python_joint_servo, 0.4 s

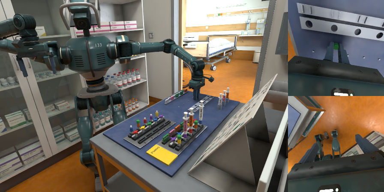R joints 130 52 -102 116 -60 98 -117, 361 -208 312, 0 0 -100, 0 -100 0, 110. L joints 93 98 -112 86 -89 71 -164, 296 619 27, -1 0 -100, 48 -88 0, 14. Torso joints 387. Base. Camera 1207 87 465, -91 19 -37, 23 97 -7
right.servo_j([2.270, 0.914, -1.784, 2.017, -1.043, 1.705, -2.049])
right.gripper.move(0.110)
left.servo_j([1.619, 1.711, -1.953, 1.497, -1.553, 1.244, -2.854])
left.gripper.move(0.014)
torso.move(0.387)
base.move(0.000, 0.000, 0.000)

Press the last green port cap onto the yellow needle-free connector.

left.servo_j([1.623, 1.718, -1.938, 1.503, -1.558, 1.263, -2.853])
left.gripper.move(0.000)
